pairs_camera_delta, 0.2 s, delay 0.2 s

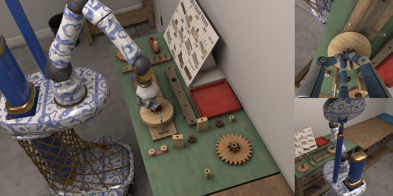R 14 34 1510, 15 64 75, 96 -27 5, 2, tips 0 -9 146, 9 4 147, -8 4 147. Base. Camera 2092, -13 -65 -75

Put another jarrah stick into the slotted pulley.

position x=+1 y=+3 z=+4 grip=-2 thumb thumb_x=+0 thumb_y=+1 thumb_z=+0 index index_x=-4 index_y=-1 index_z=-1 middle middle_x=+4 middle_y=-1 middle_z=-1
